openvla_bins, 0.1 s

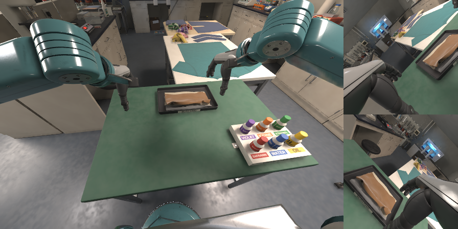R 165 -121 430, -1 58 82, -24 -80 56, 90, tips 15 -6 124, 21 99 126, 4 99 126. L -148 -68 395, -2 55 83, 3 83 -55, 90, tips 15 6 125, 21 -99 125, 4 -99 125. Base. Head -8 50. Camera 1262, 0 -64 -77

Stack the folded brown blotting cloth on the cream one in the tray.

done
